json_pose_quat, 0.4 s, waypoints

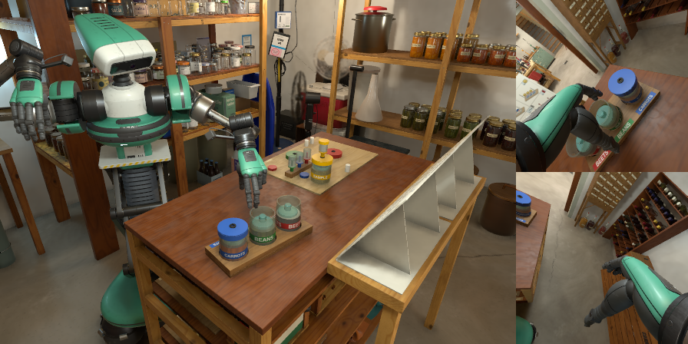R 375 -211 358, 0 0 -100, 100 0 0, 96, tips 15 -12 123, 21 106 124, 4 106 125, -13 107 122, -28 104 102. L 585 326 162, 2 -1 -100, -100 0 -2, 96, tips 15 10 124, 24 -105 124, 6 -104 126, -10 -41 63, -21 -39 58. Base. Camera 1440 76 686, -85 28 -45, 31 95 0
{"right": {"position": [0.375, -0.211, 0.358], "rotation": [0.000, -0.707, -0.707, 0.001], "gripper": 0.096, "thumb": [0.015, -0.012, 0.123], "index": [0.021, 0.106, 0.124], "middle": [0.004, 0.106, 0.125], "ring": [-0.013, 0.107, 0.122], "little": [-0.028, 0.104, 0.102]}, "left": {"position": [0.585, 0.326, 0.162], "rotation": [0.004, -0.707, 0.707, -0.007], "gripper": 0.096, "thumb": [0.015, 0.010, 0.124], "index": [0.024, -0.105, 0.124], "middle": [0.006, -0.104, 0.126], "ring": [-0.010, -0.041, 0.063], "little": [-0.021, -0.039, 0.058]}, "base": [0.000, 0.000, 0.000]}

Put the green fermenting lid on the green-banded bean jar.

{"left": {"position": [0.463, 0.416, 0.156], "rotation": [-0.001, -0.675, 0.738, -0.003], "thumb": [0.015, 0.011, 0.124], "index": [0.024, -0.104, 0.125], "ring": [-0.010, -0.041, 0.066], "little": [-0.022, -0.039, 0.060]}, "base": [0.000, 0.000, -0.001]}
